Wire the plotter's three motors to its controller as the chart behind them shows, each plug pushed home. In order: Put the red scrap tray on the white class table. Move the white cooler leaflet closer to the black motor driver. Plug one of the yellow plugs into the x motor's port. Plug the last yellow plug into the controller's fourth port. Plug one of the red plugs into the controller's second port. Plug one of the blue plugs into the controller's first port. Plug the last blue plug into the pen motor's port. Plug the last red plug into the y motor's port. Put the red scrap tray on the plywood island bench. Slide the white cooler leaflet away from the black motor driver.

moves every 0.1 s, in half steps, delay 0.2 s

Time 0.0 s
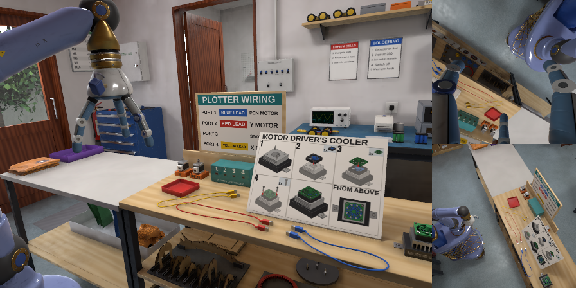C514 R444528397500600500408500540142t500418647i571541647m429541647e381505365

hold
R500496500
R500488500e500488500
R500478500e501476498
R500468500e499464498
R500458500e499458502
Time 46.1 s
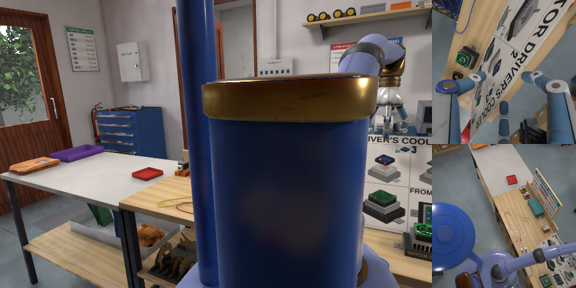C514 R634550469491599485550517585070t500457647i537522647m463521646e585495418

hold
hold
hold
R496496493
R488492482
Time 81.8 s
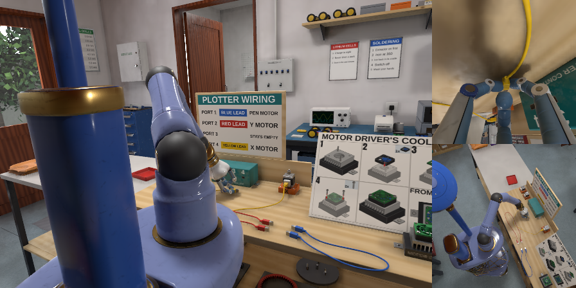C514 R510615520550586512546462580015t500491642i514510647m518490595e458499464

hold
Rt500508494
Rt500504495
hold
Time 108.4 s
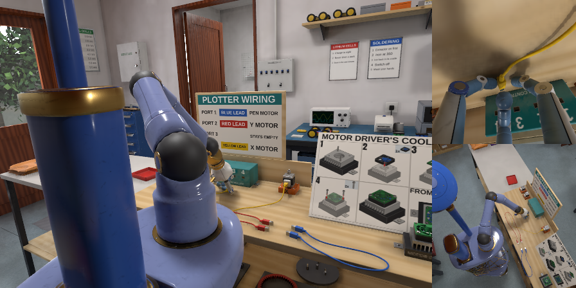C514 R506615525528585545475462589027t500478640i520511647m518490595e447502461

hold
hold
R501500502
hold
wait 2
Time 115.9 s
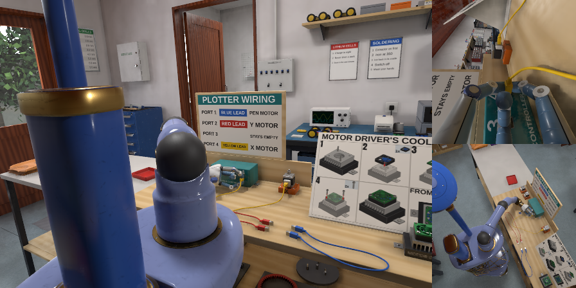C514 R521607530598518493487589544012t500495641i510515644m518490595e463539475

hold
R501498504
hold
R498498506
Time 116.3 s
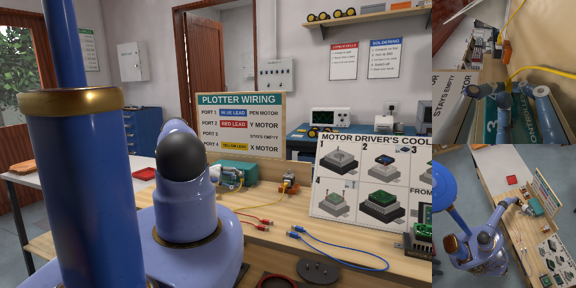C514 R521607530598518493487589544012t500495641i510515644m518490595e463540475

R498498508
R496498507
hold
R498500508
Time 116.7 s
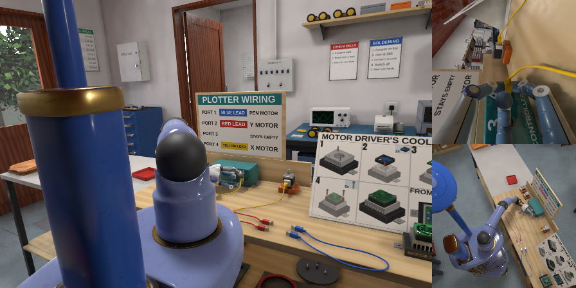C514 R520606530598518493487589544012t500495641i511514644m518490595e463540475

R498500508
hold
hold
hold
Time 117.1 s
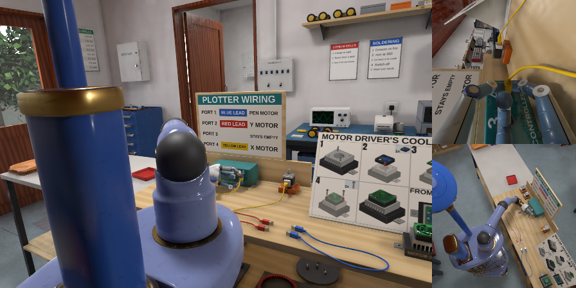C514 R520606530598518493487589544013t500495642i511513645m518490595e463540475

R499500504
R496500499
R497498497
R495498495
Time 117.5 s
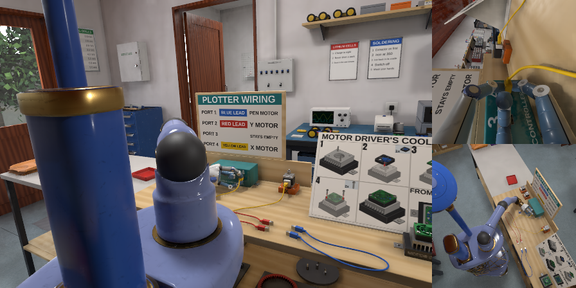C514 R519606530598518493487589544013t500495641i511514645m518490595e463540475

R497498495
hold
hold
R502500499506500502500
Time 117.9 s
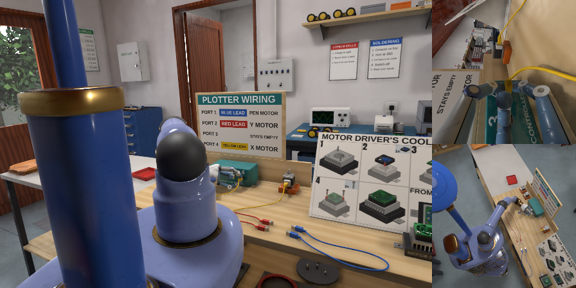C514 R519606530598518493487589545012t500495641i511514644m518490595e462539475

R503500497512500503500
R504498495513500504500
R503498497512500503500
R502498499508502502500
hold
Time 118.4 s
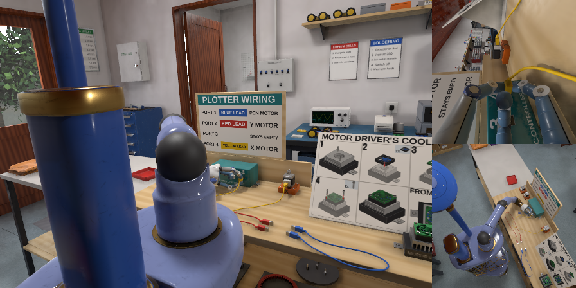C514 R519606529598520494485585550012t500495641i511514644m518490595e462536475

hold
R502500501
R505500504
R505500505
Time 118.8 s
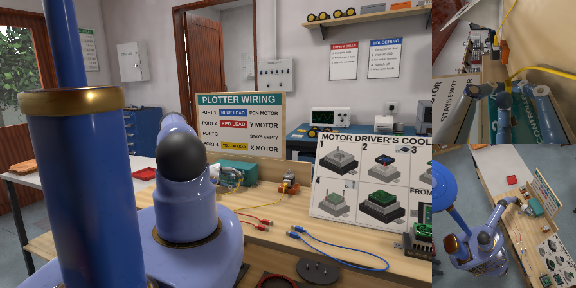C514 R520606529598521494485583553012t500495641i511514645m518490595e462535475

R505500505
R505498505500498500500
R505498505
R503498505
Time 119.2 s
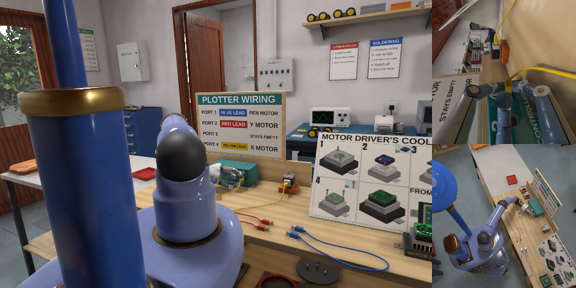C514 R520606530598521494485583553012t500495641i511514645m518490595e463536475

Rt500498498m500499501
Rt500495500
Rt500493500m499499503
Rt500498498m498500504
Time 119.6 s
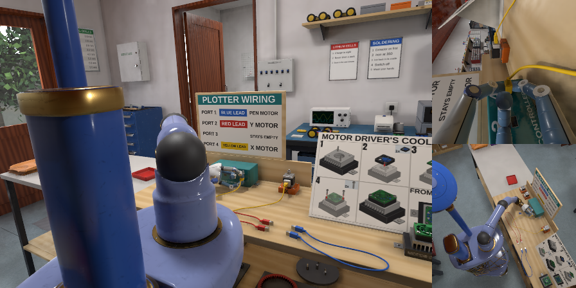C514 R521606530598521495485583553013t500495641i511514645m518490594e463536475

Rt500504496m497502505
Rt500511493m496503505
hold
hold
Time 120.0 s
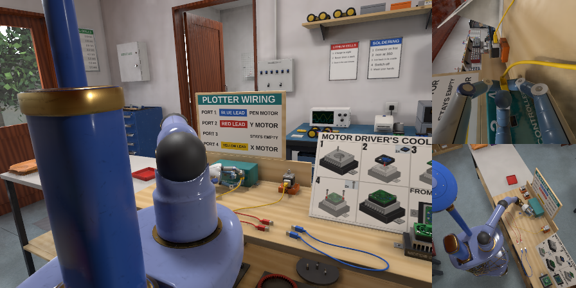C514 R521607531598521495484583553016t500488641i512508644m519488595e463536475

R499496498t500512497m500500499
R496496493t500518493
R492494485t500519491m501500497
R489494480t500522487m501500499
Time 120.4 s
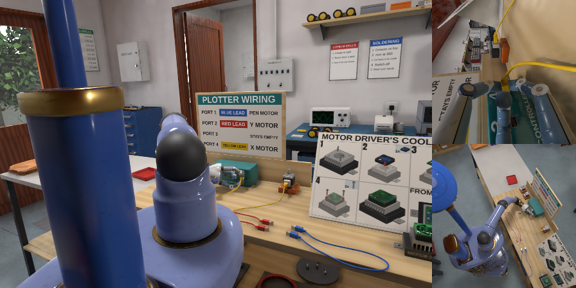C514 R521606530598521496484583553014t500490640i511510644m517490596e463535475

R488496482t500518488
R491498487t500514491m500500501
hold
hold
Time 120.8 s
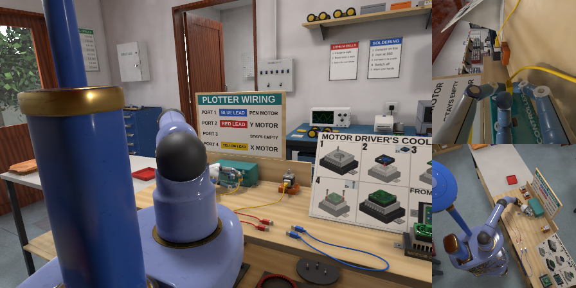C514 R519605527598521495484583553012t500498640i510516645m518490595e461532475

hold
R499498498505506504500e513492499
R498496493514510510500
R497494489524516517500
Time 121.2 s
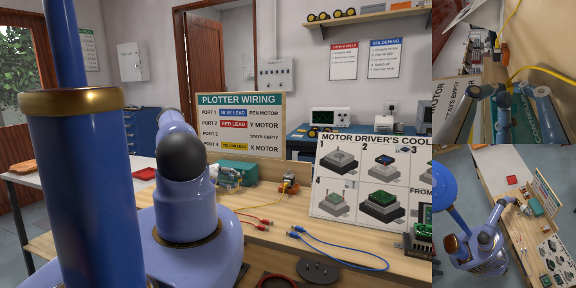C514 R518605526598521495485583553012t500497640i510516645m518490595e461532474

R497492482533524524500
R495492482539528530500
R497492482541528532500
R498496485541530532500
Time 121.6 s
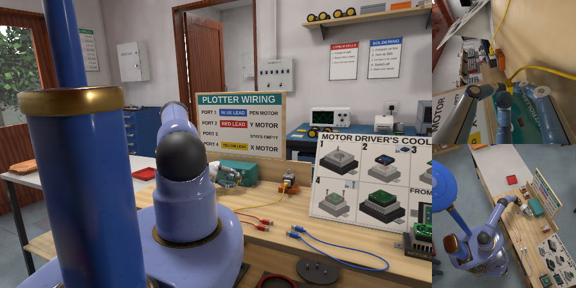C514 R517604523592536487483569571012t500498640i510516645m518490595e466522474

R500500485541530532500
R501506488543530533500
R503506488543530533500
R503506488543530533500
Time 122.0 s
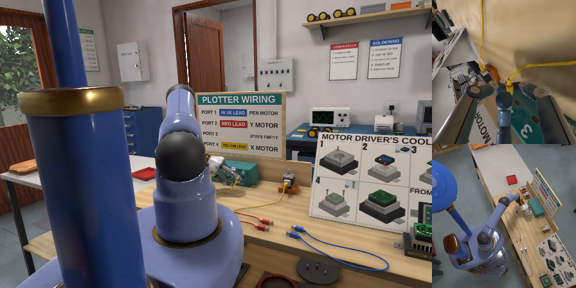C514 R516605520580558484486544589012t500498640i510516645m518490595e471512472

R501506488541530532500
R501506488541530532500
R501506488543528533500
R502508486542528535500
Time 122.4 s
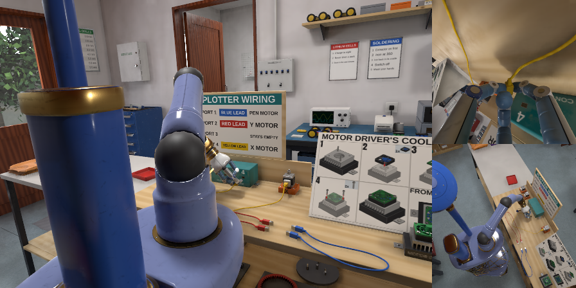C514 R516607518561578489501512599012t500498640i511516645m518490595e480500467

R502508486542528535500
R501508488539528532500
R501510488535526529500
R503514490528518520500
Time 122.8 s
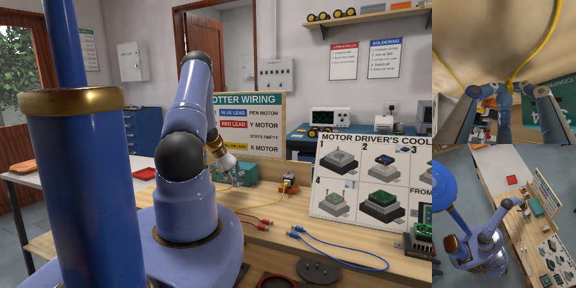C514 R515609515537592507526482595012t500498640i511516645m518490595e488487459

R502518494517510513500
R501518498509504507500
R501518498
R501514498
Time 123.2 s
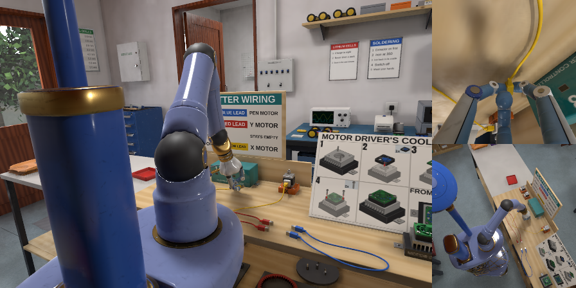C514 R515612514527594520541471586012t500498640i511516645m518490595e489486458

R500510500
hold
hold
hold
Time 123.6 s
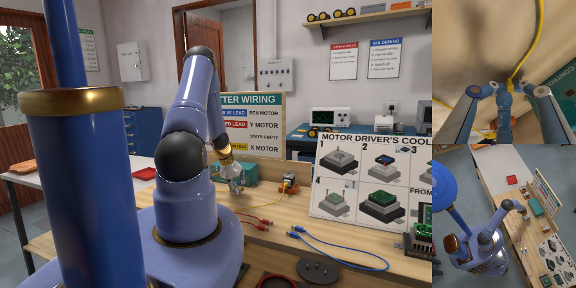C514 R515615514526594520541470586012t500498640i511516645m518490595e489487459

Rt500490499i508505500
R500500500t500488501i512500500
Rt500488501i515496500
Rt500488500i509496501
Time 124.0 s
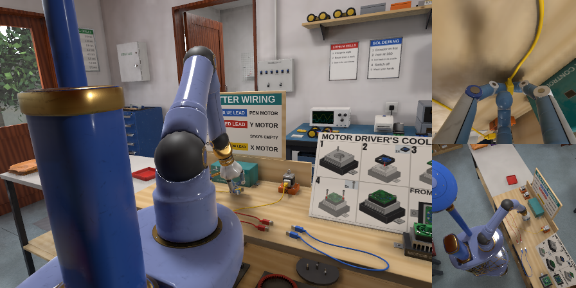C514 R515615514526594520541470586013t500497640i512516645m518490595e489487459

Rt500488500i500497501
Rt500492500i496499501
Rt500498500
Ri497499501
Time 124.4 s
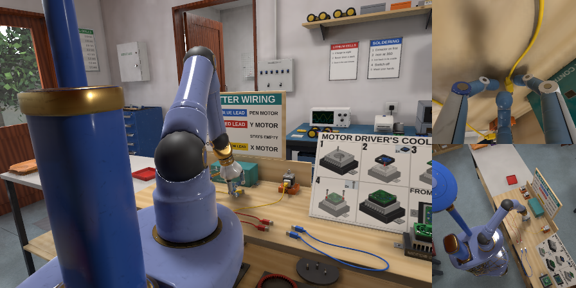C514 R515615514526594520541470586029t500480640i524513645m518490595e489487459

hold
hold
hold
hold
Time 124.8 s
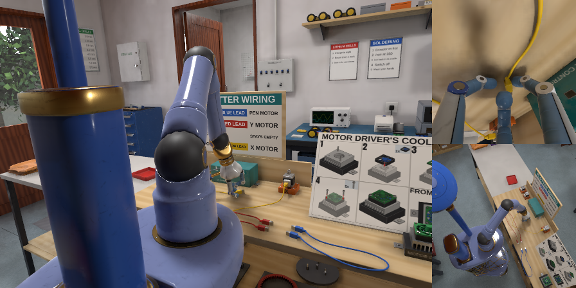C514 R515615514526594520541470586028t500478640i520512647m518490595e489487459

hold
R499496502501494490500
R499490504502486478500
R496482507504478464500
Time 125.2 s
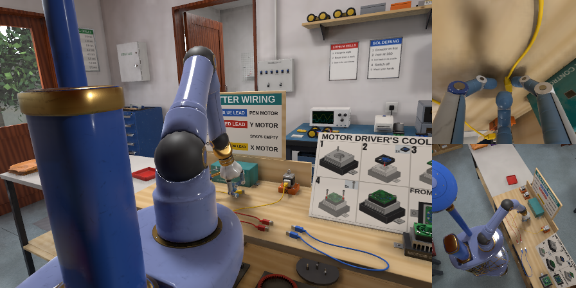C514 R515615514526594520541470586028t500478640i520512647m518490595e489487459

R495480509505472454500
R497484512506474458500
R499492510505480466500
R506502508504488480500
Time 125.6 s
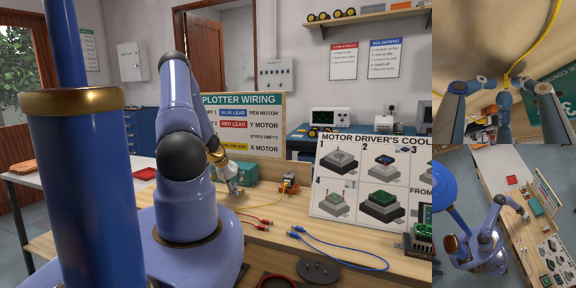C514 R515613515543586527520462590028t500478640i519512647m518490595e464491460

R505508505
hold
R502504501
hold
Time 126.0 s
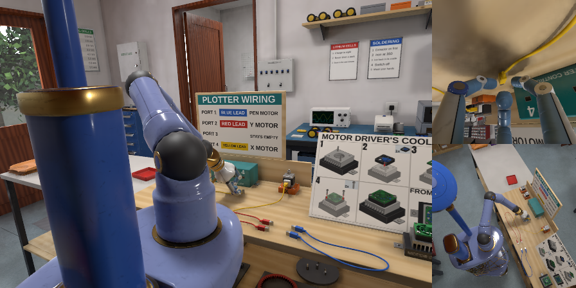C514 R517613517552578534505458590028t500478640i519512647m518490595e444503460

hold
R502504501
R503508503
R503508503
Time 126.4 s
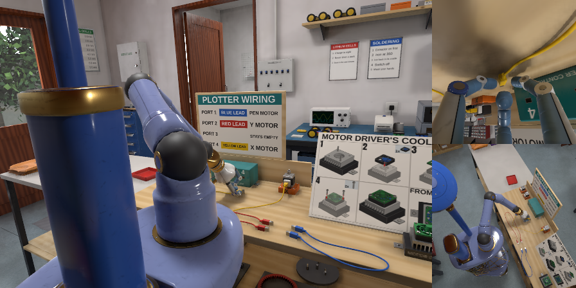C514 R517613517553578534505457590028t500478640i519512647m518490595e443503460

hold
hold
hold
Rt500514500i490494499
